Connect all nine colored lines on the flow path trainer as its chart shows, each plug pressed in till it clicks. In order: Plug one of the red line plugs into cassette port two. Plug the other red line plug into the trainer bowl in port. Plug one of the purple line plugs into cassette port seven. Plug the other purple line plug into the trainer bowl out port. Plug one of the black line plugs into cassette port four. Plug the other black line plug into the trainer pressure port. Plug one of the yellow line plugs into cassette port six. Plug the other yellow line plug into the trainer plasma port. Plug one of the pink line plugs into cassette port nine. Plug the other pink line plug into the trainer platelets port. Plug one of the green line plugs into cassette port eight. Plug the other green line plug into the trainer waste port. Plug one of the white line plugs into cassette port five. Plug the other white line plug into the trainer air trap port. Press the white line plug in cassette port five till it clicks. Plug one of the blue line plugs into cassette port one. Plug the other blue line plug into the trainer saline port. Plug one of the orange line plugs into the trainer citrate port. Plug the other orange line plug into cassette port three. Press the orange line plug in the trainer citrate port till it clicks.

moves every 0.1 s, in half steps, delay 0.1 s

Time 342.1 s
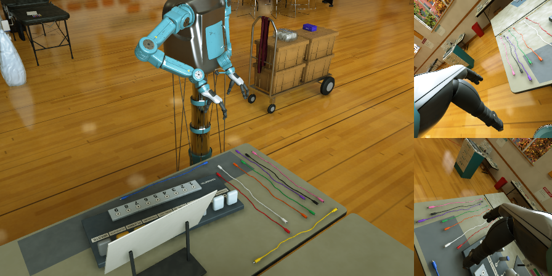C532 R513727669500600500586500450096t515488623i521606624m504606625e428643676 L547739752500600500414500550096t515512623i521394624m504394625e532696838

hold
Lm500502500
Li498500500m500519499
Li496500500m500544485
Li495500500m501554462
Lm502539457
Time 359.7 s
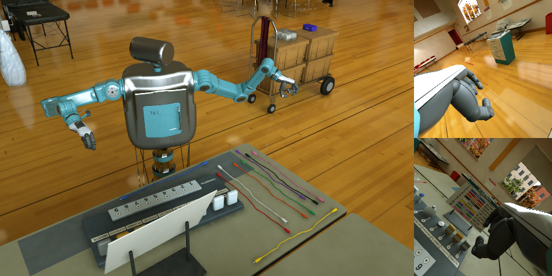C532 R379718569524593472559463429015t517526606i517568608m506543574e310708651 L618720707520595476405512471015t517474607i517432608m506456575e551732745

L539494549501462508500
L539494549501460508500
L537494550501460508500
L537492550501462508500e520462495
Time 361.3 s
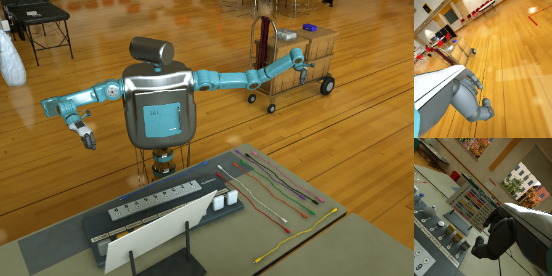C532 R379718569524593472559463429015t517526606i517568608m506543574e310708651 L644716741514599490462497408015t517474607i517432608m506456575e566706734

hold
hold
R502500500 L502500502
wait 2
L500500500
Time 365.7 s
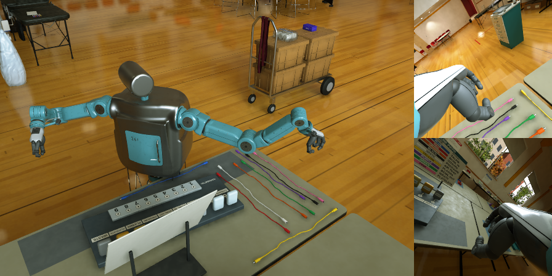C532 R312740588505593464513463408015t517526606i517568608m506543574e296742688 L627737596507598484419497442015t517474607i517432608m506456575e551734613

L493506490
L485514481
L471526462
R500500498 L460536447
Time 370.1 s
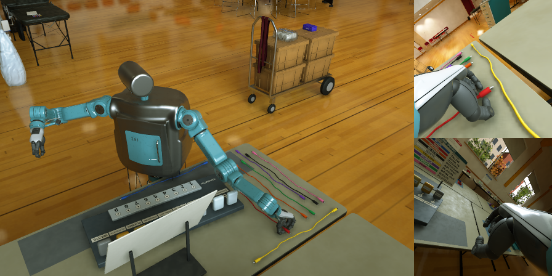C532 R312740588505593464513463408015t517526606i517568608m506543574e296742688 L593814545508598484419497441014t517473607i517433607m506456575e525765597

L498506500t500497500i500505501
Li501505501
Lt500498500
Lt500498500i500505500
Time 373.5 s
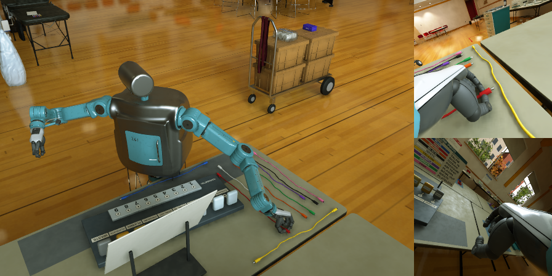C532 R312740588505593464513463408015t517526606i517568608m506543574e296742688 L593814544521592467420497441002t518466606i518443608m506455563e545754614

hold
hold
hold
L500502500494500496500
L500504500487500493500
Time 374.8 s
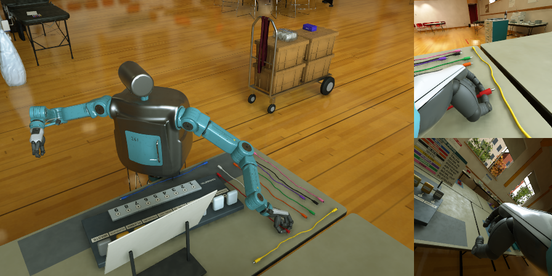C532 R312740588505593464513463408015t517526606i517568608m506543574e296742688 L594814544532581451419496442002t518466606i519443607m506455563e546756621

L500500500t501492496i502508495m500500501
L500494500t502487493i503512492
L500484500i503513492e508486501
L500476500t502486494m500500499e510482501
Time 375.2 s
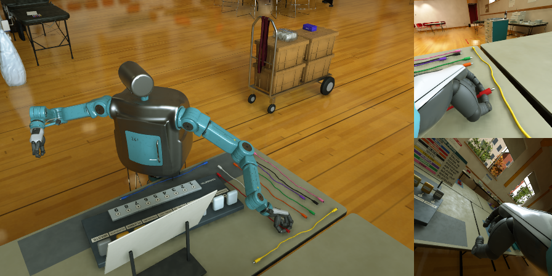C532 R312740588505593464513463408015t517526606i517568608m506543574e296742688 L594813544532581451419496442001t518465606i519444607m506455564e546756621

L500478500
L500486498
L502492498
hold
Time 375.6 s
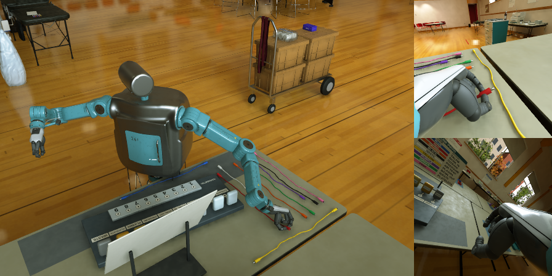C532 R312740588505593464513463408015t517526606i517568608m506543574e296741688 L594809544532581451419496442001t518465606i519444607m506455563e548753622

hold
hold
Le494512502
Le482536507
Le470552506
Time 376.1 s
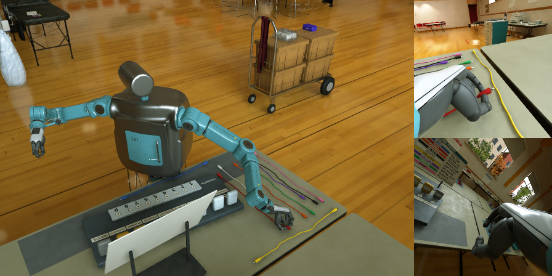C532 R312740588505593464513463408015t517526606i517568608m506543574e296741688 L594809543532581451419496442001t518465606i519444607m506455563e547753622

Le464556504
Le460554499
Le460550497
hold
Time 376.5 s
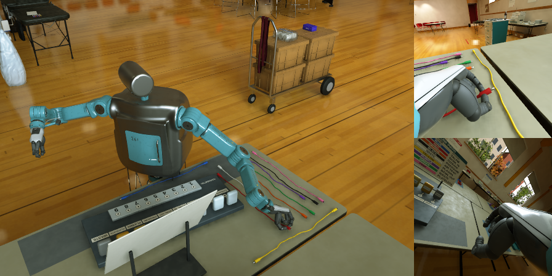C532 R312740588505593464513463408015t517526606i517568608m506543574e296741688 L594809544531581451419496442001t518465606i519444607m506455563e540764623

hold
L500498500498498498500
hold
hold
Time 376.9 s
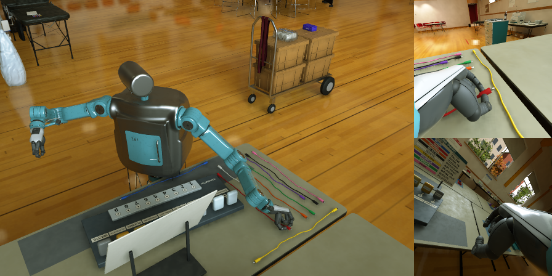C532 R312740588505593464513463408015t517526606i517568608m506543574e296742688 L594809544532581451419496442001t518465606i519444607m506455563e537768622

hold
L500498500
L500494500
L500486500
L500476500
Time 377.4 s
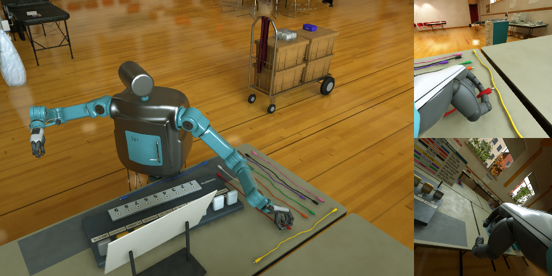C532 R312740588505593464513463408015t517526606i517568608m506543574e296742688 L594808544532581450419496441001t518465606i519444607m506455563e537768622

L500458502
L502436500
L502414496
L502400494502502500500
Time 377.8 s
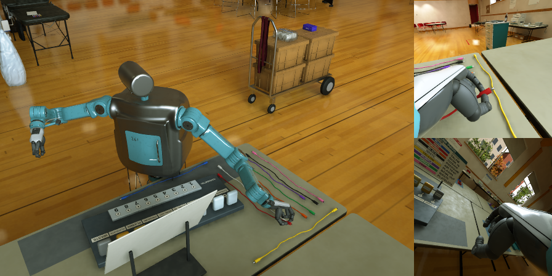C532 R312740588505593464513463408015t517526606i517568608m506543574e296742688 L594802544532581450419496441001t518465606i519444607m506455563e539766623

L505390488504504496500
L507390480507506489500e526448474
L508390473511508483500e526440470
L508392471513512479500e524438472
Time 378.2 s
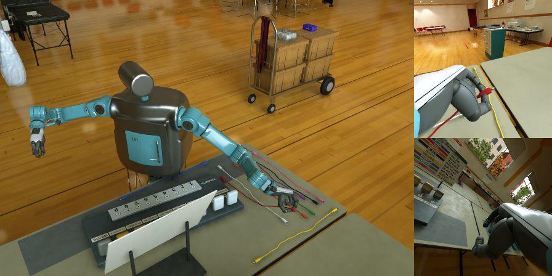C532 R312740588505593464513463408015t517526606i517568608m506543574e296742688 L595780542533581451418499443001t518465606i519444607m506455563e544758619

L508392471514514475500e522436474
L508392469516514473500e520432477
L510394465516516473500e518424475
L511402459514516475500e514418475
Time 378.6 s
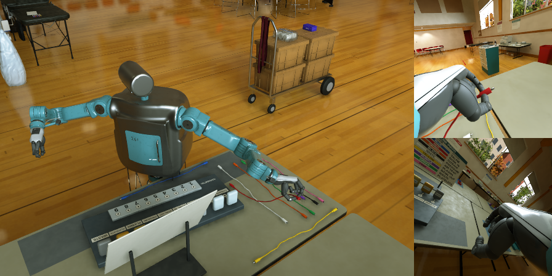C532 R312740588505593464513463408015t517526606i517568608m506543574e296742688 L597757536542579456415518451001t518465606i519444607m506455563e549744613

L511420459513514479500e508422477
L512440463511510483500e500444478
L512452465509508485500e488484471
L511450461509510483500t501490495i502510494e477512459
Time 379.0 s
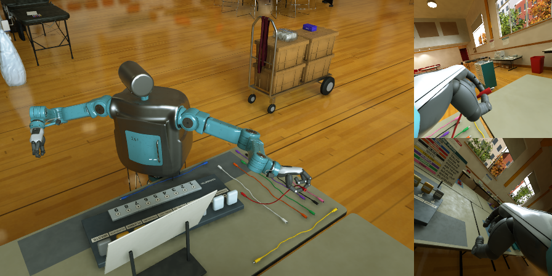C532 R312740588505593464513463408015t517526606i517568608m506543574e296742688 L600737527552576460415539463001t518465606i519444607m506455563e551729608

L511444451511512479500t501493497i502508496e469516450
L512438447510514477500t501491496i502510495e466506444
L508430447512516475500t501488494i502511493e469496452
L503428456516516471500t502487493i502513492e478486467
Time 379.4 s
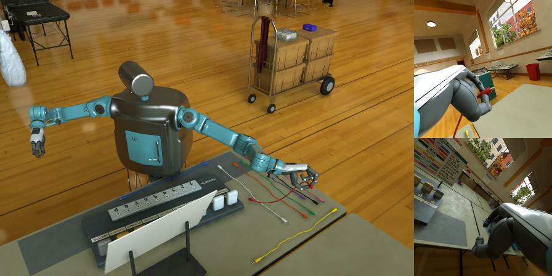C532 R312740588505593464513463408015t517526606i517568608m506543574e296741688 L603727520558572462418550472001t518466606i519444607m506455563e545731598

L491436483516516469500t502486493e504486504
L475448514516518469500i500513492
L459458545516518469500t502487494i501512493e562446592
L446468564516518471500t502487493i502513492e564388618
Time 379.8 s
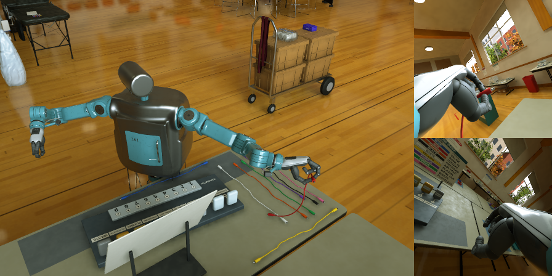C532 R312740587505593464513463408015t517526606i517568608m506543574e296742688 L601712514568563463430571490001t517465606i519444607m506455563e545728598

L435476577516516473500e543356623
L434480587516516475500
L434482591516514477500
L436480593517512479500t502486493
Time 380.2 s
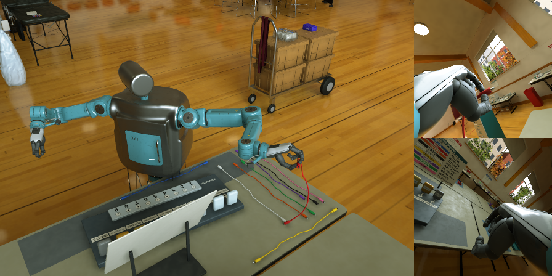C532 R312740588505593464513463408015t517526606i517568608m506543574e296741688 L589705529576551460447585507001t518465606i519444607m506455563e554702622

L440478586513510485500
L447474574509506489500
L462468553506504494500
L478460532
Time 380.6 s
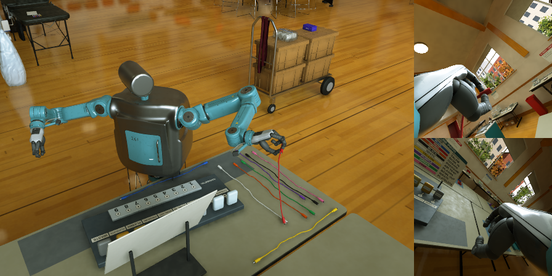C532 R312740588505593464513463408015t517526606i517568608m506543574e296741688 L576700547580544459460590519001t518465606i519444607m506455563e551688640

L489448515t502487493e488480523
L496438506t502491496i502509495e487480513
L498422500t501494498i501506497e489480511
L500408500e488480507
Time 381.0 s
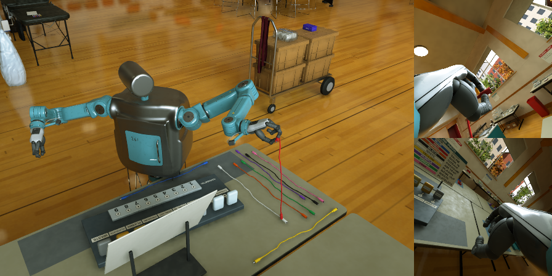C532 R312740588505593464513463408015t517526606i517568608m506543574e296742688 L573690551580544459461590520001t518465606i519444607m506455563e549684645

L500396500e486476505
L500390500t500493497e484472501
L500394500e482470497
L498408500t500493496e485478491
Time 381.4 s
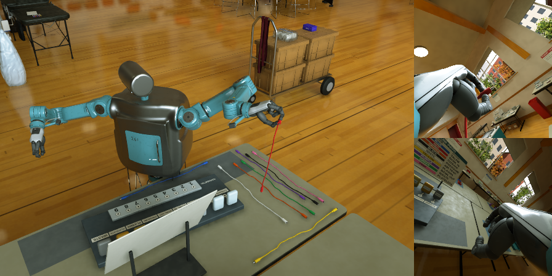C532 R312740588505593464513463408015t517526606i517568608m506543574e296741688 L573669551580544459460590520002t519466607i519444608m506455563e546678646

L498430500e493490490
L500454500
L502476500
hold
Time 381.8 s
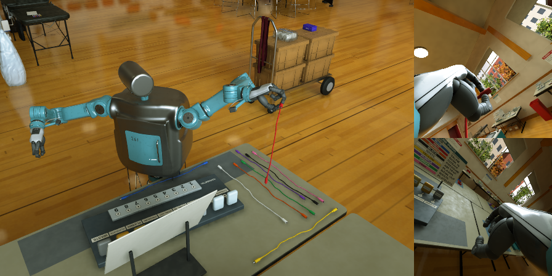C532 R312740588505593464513463408015t517526606i517568608m506543574e296742688 L573653551579545459460589520002t518466607i519444608m506455563e544675644

hold
hold
hold
hold
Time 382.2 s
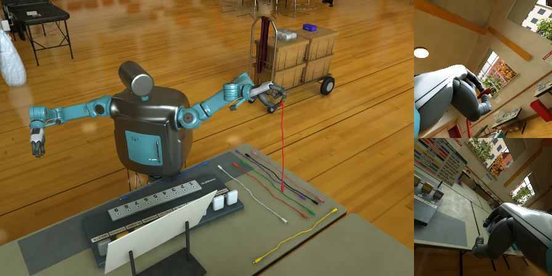C532 R312740588505593464513463408015t517526606i517568608m506543574e296741688 L573652551580544459461590520002t518466607i519444608m506455563e544675644

hold
hold
hold
hold
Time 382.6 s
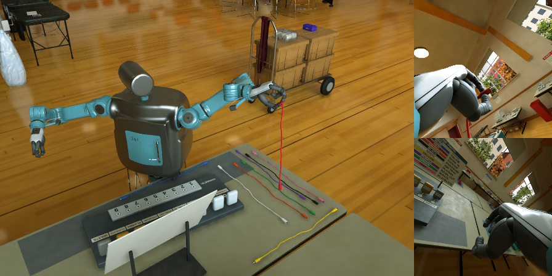C532 R312740588505593464513463408015t517526606i517568608m506543574e296741688 L573652551580544459461590520002t518466607i519444608m506455563e544675644

hold
hold
hold
L500500498
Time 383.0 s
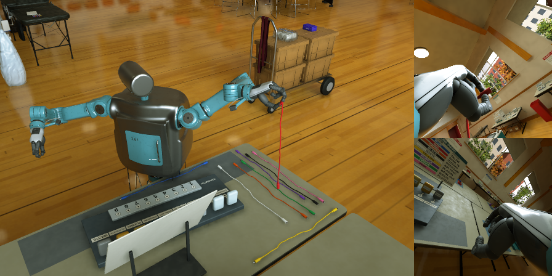C532 R312740588505593464513463408015t517526606i517568608m506543574e296741688 L573652551580544459461590520002t518466607i519444608m506455563e544675644

L500502496
L500504494502502500500
L499506490502506500500
L501508486502510500500
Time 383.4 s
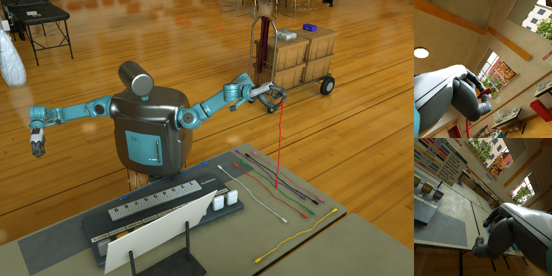C532 R312740588505593464513463408015t517526606i517568608m506543574e296741688 L573653550579544458461590521002t518466607i519444608m506455563e544675644

L500512478502512502500
L500516474502514502500
L498518466502518502500
L497520462502522502500
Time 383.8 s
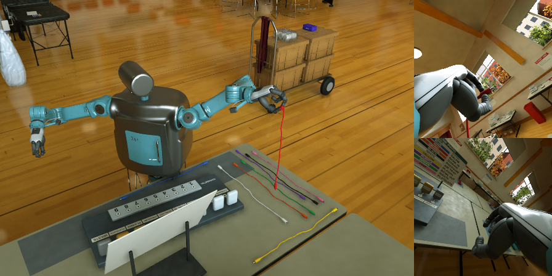C532 R312740588505593464513463408015t517526606i517568608m506543574e296741688 L573655546575546453462589525002t518466607i519444608m506455563e546677643

L499524456504526502500
L501528450504528504500
L500530444504530504500e513524485
L498532440504534504500e511524483
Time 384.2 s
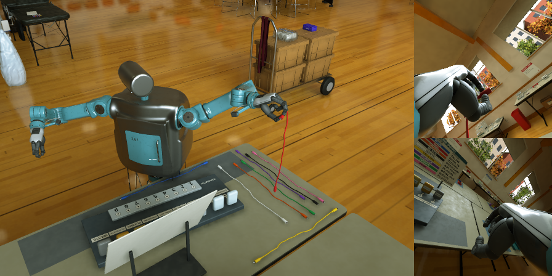C532 R312740588505593464513463408015t517526606i517568608m506543574e296742688 L572660536565548441466587534002t518466607i519444608m506455563e549683640

L498534436504536504500t500492496i501508496e513526479
L499534434504536504500t501490495i502509495
L500534438504534504500t501489494i502510494
L498532444504532504500t501488494i503511493
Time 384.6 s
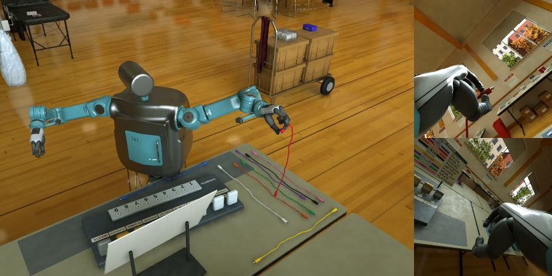C532 R312740588505593464513463408015t517526606i517568608m506543574e296741688 L572667522547552429473585545002t518466607i519444608m506455563e551688636

L499526450504528504500t501486493i503512492
L499524454504524502500i503513492
L499520460502522502500t501488494i503511493
L502518466502520502500t500492496i501508496
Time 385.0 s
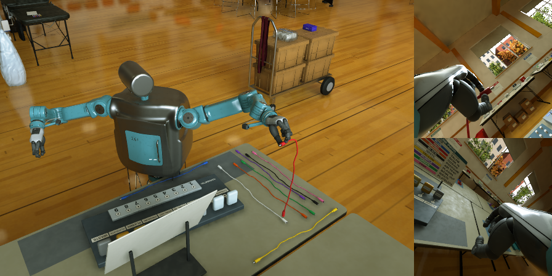C532 R312740588505593464513463408015t517526606i517568608m506543574e296741688 L571674511531556423481583553001t518466606i519444607m506455563e551689630

L500514474502516502500t500494497i501506497
L501510480502510502500
L501508484500508500500
L499506488500506500500
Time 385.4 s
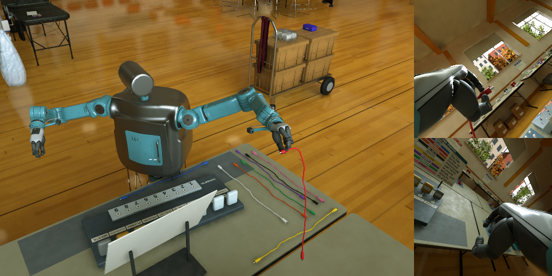C532 R312740588505593464513463408015t517526606i517568608m506543574e296741688 L570677505521557421486582556002t518466606i519444607m506455563e549685626

hold
hold
hold
hold
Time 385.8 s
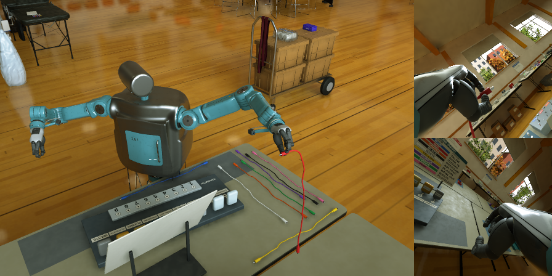C532 R312740588505593464513463408015t517526606i517568608m506543574e296741688 L570678503519557420488582556002t518466606i519444608m506455563e547682625

hold
hold
hold
hold
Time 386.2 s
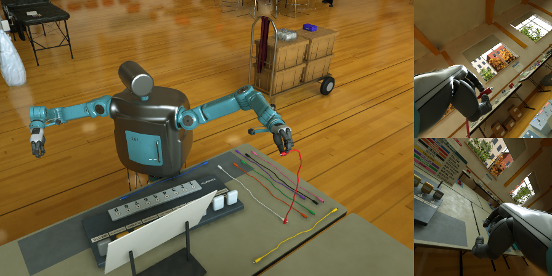C532 R312740588505593464513463408015t517526606i517568608m506543574e296741688 L570678503519557420488582556002t518466606i519444608m506455563e547682625

Le512524497
Le524550492
Le527566486
Le523570480
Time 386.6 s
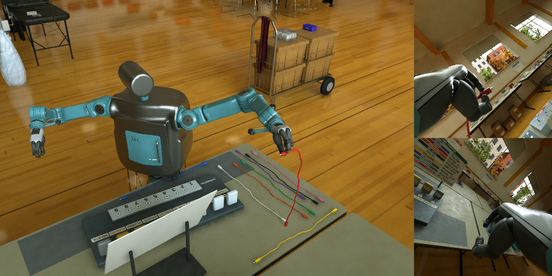C532 R312740588506593464513463408015t517526606i517568608m506543574e296742688 L570678503518557420488582556002t518466606i519444608m506455563e549687624

Le518574473
Le512574467
Le505572462
Le499570456
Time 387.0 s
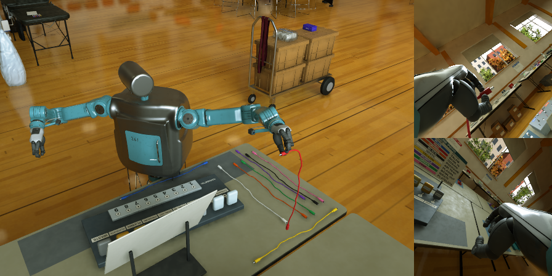C532 R312740588505593464513463408015t517526606i517568608m506543574e296742688 L570678503518558420488582556002t518466606i519444608m506455563e553703619

Le493558458
hold
hold
hold
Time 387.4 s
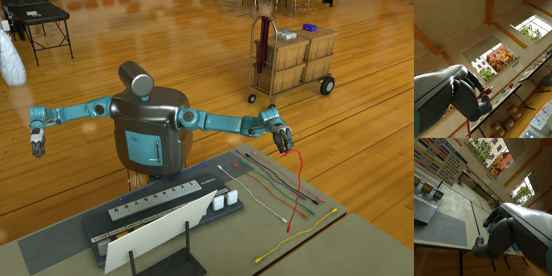C532 R312741587505593464513463408015t517526606i517568608m506543574e296742688 L570678503518558420488582556002t518466606i519444608m506455563e553714612

hold
hold
hold
hold
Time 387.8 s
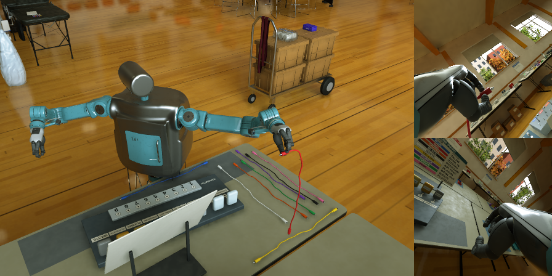C532 R312740588505593464513463408015t517526606i517568608m506543574e296742688 L570678503519557420488582556002t518466606i519444608m506455563e553714612

hold
hold
hold
hold
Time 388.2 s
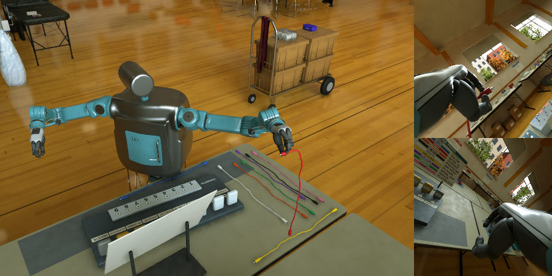C532 R312740588505593464513463408015t517526606i517568608m506543574e296742688 L570678503519557420488582556002t518466606i519444608m506455563e553714612

hold
hold
hold
hold
